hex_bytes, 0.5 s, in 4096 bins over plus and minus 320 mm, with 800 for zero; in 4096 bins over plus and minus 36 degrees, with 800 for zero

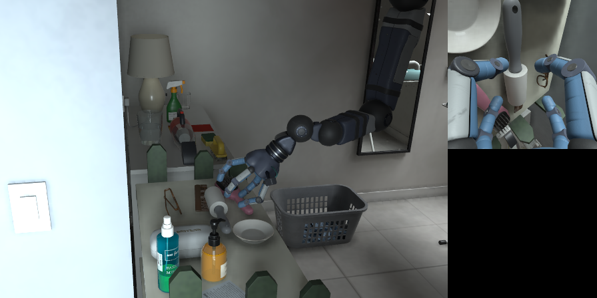R 39 579 1167, -67 75 -1, -60 -53 60, 77, tips 0 -36 146, 33 0 146, 0 57 147, -57 0 147. Base. Camera 1668, 1 36 93, 100 -2 0

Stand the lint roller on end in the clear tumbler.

7EE7C795F9B764E7CA7D1800800800800800800800800800800800800800800800
